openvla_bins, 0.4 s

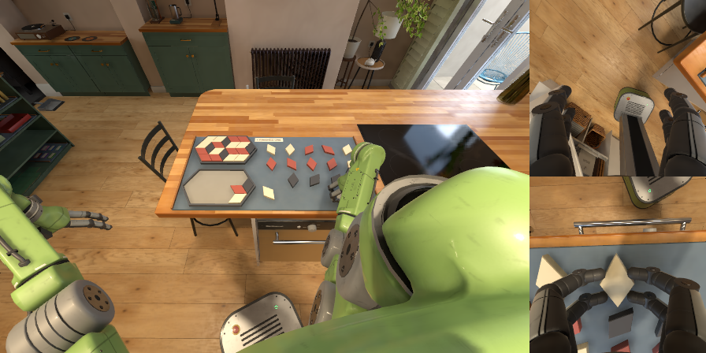R 319 89 801, 0 61 80, -100 -1 1, 26, tips 18 -22 131, 18 20 131, -18 20 131, -18 -22 131. L -545 181 564, 0 61 80, 75 -53 40, 126, tips 18 74 147, 18 -74 147, -18 -74 147, -18 74 147. Base. Head -25 53. Camera 712, 0 -61 -80

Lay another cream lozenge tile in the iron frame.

101 110 113 128 139 142 23 128 129 127 128 128 128 128 127 127 128 129 127 128 128 128 128 128 128 255 128 128 128 128 128 128 128 128 128 128 128 128 128 128 128 128 128
